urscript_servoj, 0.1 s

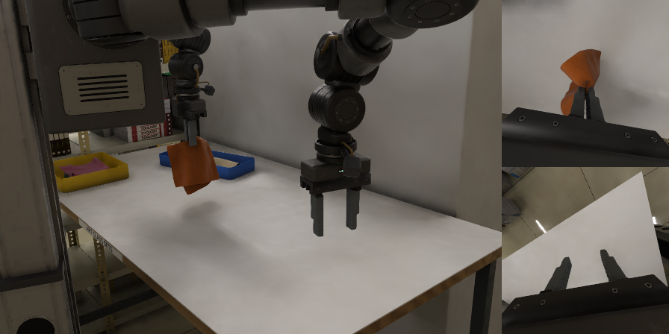R joints 95 31 -122 124 -62 -13 87, 402 -225 161, 0 0 -100, -100 -4 -1, 55. L joints 97 72 -122 143 -72 -18 -5, 282 403 186, 0 0 -100, 31 -95 0, 6. Torso joints 858. Base. Camera 22 -938 514, 29 91 -29, 95 -32 -4
servoj([1.6561, 0.5432, -2.1313, 2.1727, -1.0904, -0.2257, 1.5139]) # right
rq_move(128) # right
servoj([1.6978, 1.2649, -2.1281, 2.4911, -1.2635, -0.3162, -0.0895]) # left
rq_move(242) # left
set_torso([0.858])
set_base([0.000, 0.000, 0.0000])

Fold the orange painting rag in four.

servoj([1.6563, 0.5428, -2.1315, 2.1733, -1.0909, -0.2262, 1.5149]) # right
servoj([1.7137, 1.4531, -2.1199, 2.4821, -1.3013, -0.3063, -0.2716]) # left
rq_move(239) # left
set_base([0.000, 0.000, -0.0002])
